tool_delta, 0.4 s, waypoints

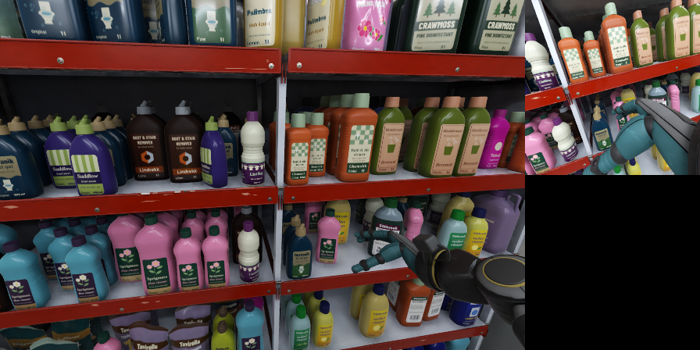R 194 281 380, -76 51 41, 43 -9 90, 81, tips 13 -10 103, 20 89 104, 5 90 105. Base. Head -2 18. Camera 1604, 0 30 95, 100 0 0

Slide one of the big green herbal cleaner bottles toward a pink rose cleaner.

R468507539517556505500t500500500i500500500m500500500 B500500500
